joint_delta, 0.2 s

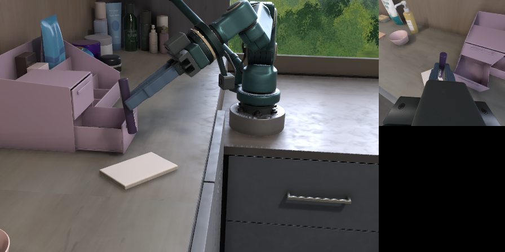R joints -41 54 44 -55 60 85, 498 181 115, 79 -26 -56, -37 -92 -9, 15. Camera 889 829 369, -58 -73 -37, -79 62 1

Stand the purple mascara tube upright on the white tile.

R468556536373469590499
